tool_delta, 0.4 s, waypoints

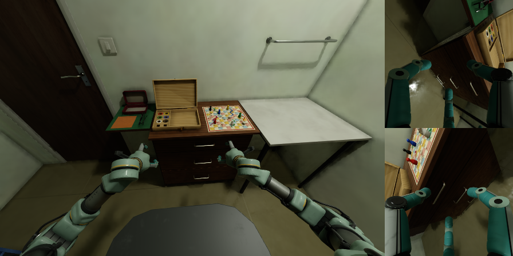R 197 572 460, -7 59 80, 6 81 -59, 81, tips 0 -48 146, 42 24 147, -42 24 147. L -233 531 398, -8 67 74, -6 -74 67, 79, tips 0 48 146, 41 -24 146, -41 -24 147. Base. Head -5 40. Camera 749, 0 65 76, 100 0 0

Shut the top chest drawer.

R492488464493500500499t500500500i501500500m500499500 L500500500501500500501t500500500i500500500m499500500 B500501500 E503505
